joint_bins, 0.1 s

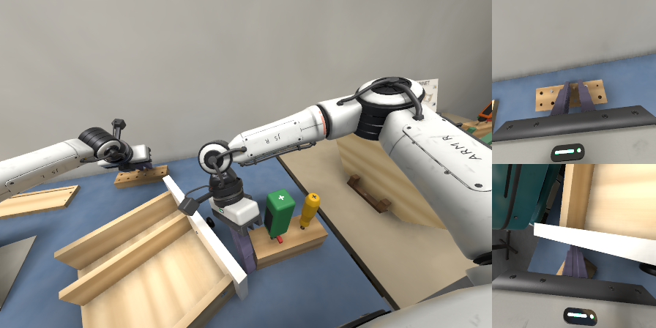R joints 101 20 -109 103 -55 85 143, 284 -75 53, -50 -10 -86, 80 35 -50, 0. L joints 86 29 -95 66 -117 54 -134, 738 202 51, 62 -2 -79, -3 -100 0, 20. Torso joints 289. Base. Camera 151 -26 468, 73 -23 -64, -30 -95 0

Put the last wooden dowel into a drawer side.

128 128 128 128 128 128 128 0 128 128 128 128 128 128 128 0 128 128 128 128
